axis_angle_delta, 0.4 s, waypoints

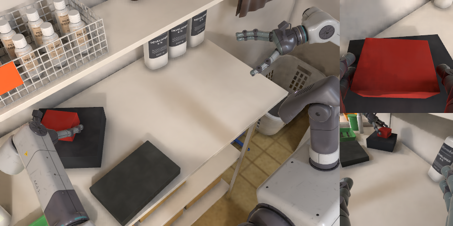R 537 -159 235, 53 78 -34, 85 -50 18, 126, tips 0 -75 146, 12 74 147, -12 74 147. L 793 419 106, 53 -62 -58, -76 -65 0, 120, tips 0 70 146, 12 -68 147, -12 -68 147. Camera 117 557 912, 46 -42 -78, -67 -74 0

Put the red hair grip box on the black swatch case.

right position: 0.0 0.0 0.1; rotation: 0.67 -0.46 0.58 0.2
left position: 0.5 -0.5 -0.4; rotation: -0.05 -0.93 -0.38 0.6; gripper: 10.5; thumb: 0.0 -1.2 0.3; index: 0.0 1.0 0.2; middle: 0.0 1.0 0.2
